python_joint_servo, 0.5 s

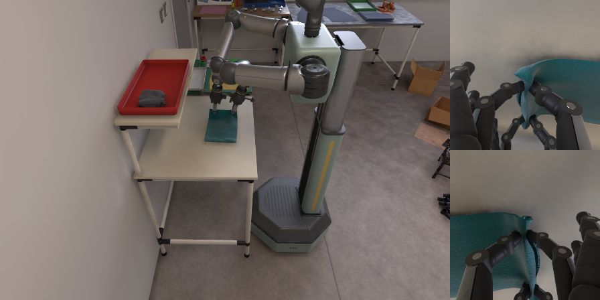R joints 99 30 -126 108 -63 -13 -102, 501 -205 53, 15 -13 -98, -4 -99 13, 3, tips 0 -14 144, 23 78 145, 0 6 147, -23 78 145. L joints 86 -18 -112 91 -64 -24 104, 389 -207 50, 29 -19 -94, 9 98 -17, 1, tips 0 13 145, 23 -76 145, 0 -6 144, -23 -77 145. Torso joints 768. Base. Camera 366 1243 1039, 4 -74 -67, -100 -3 -2
right.servo_j([1.721, 0.526, -2.196, 1.893, -1.105, -0.224, -1.782])
right.gripper.move(0.003)
right.move_thumb(0.000, -0.014, 0.144)
right.move_index(0.023, 0.078, 0.145)
right.move_middle(0.000, 0.006, 0.147)
right.move_ring(-0.023, 0.078, 0.145)
left.servo_j([1.501, -0.318, -1.953, 1.587, -1.121, -0.413, 1.813])
left.gripper.move(0.001)
left.move_thumb(0.000, 0.013, 0.145)
left.move_index(0.023, -0.076, 0.145)
left.move_middle(0.000, -0.006, 0.144)
left.move_ring(-0.023, -0.077, 0.145)
torso.move(0.768)
base.move(0.000, 0.000, 0.000)

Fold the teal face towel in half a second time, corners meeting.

right.servo_j([1.714, 0.530, -2.206, 1.888, -1.100, -0.234, -1.789])
right.gripper.move(0.000)
right.move_thumb(0.000, 0.009, 0.132)
right.move_middle(0.000, -0.030, 0.121)
left.servo_j([1.465, -0.313, -1.937, 1.566, -1.124, -0.441, 1.784])
left.gripper.move(0.000)
left.move_thumb(0.000, 0.002, 0.140)
left.move_index(0.023, -0.077, 0.145)
left.move_middle(0.000, 0.006, 0.139)
